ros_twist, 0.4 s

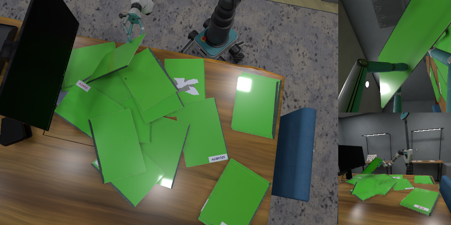R 704 -104 232, 77 63 14, -36 59 -72, 65, tips 0 24 184, 34 31 200, -35 30 200. Base. Camera 994 561 1418, -17 -18 -97, -76 65 1

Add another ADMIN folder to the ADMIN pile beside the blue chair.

twist: {linear: {x: 0.077, y: 0.060, z: 0.105}, angular: {x: 1.01, y: 0.47, z: 0.23}}
gripper: {position: 0.065}
thumb: {thumb_x: 0.000, thumb_y: 0.000, thumb_z: 0.000}
index: {index_x: 0.000, index_y: 0.000, index_z: 0.000}
middle: {middle_x: 0.000, middle_y: 0.000, middle_z: 0.000}
cmd_vel: {linear: {x: 0.000, y: 0.000}, angular: {z: 0.000}}
